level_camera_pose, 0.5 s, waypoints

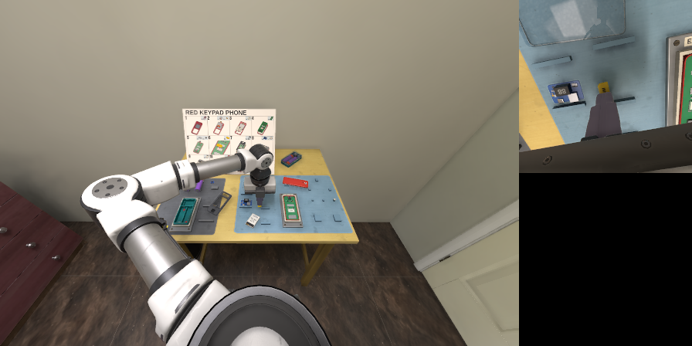R 1 557 428, -1 100 -1, 100 1 3, 0. Base. Head 0 43. Camera 584, 0 68 73, 100 0 0
R500639357499600499600501503000 B500500500 E500500

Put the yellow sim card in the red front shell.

R500643358499600499600501503000 E499500
